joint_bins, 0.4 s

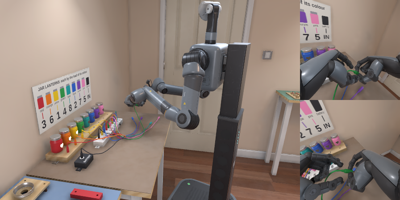R joints 11 13 -49 108 -1 -64 97, 496 90 108, 3 71 -71, 91 -31 -27, 0, tips 16 35 107, 25 56 108, 6 45 63, -14 43 56. L joints -12 27 -15 126 41 -48 35, 491 122 137, 8 -71 -70, -100 -3 -8, 9, tips 24 -26 124, 25 -67 125, 6 -35 75, -12 -33 68. Torso joints 727. Base. Camera -283 1255 617, 48 -82 -31, -86 -50 1

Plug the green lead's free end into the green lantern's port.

128 128 128 128 128 128 128 0 128 128 128 128 128 128 128 128 128 128 128 128 127 127 127 128 127 131 127 25 128 128 128 128 128 128 128 128 128 128 128 128 128 128 128 128
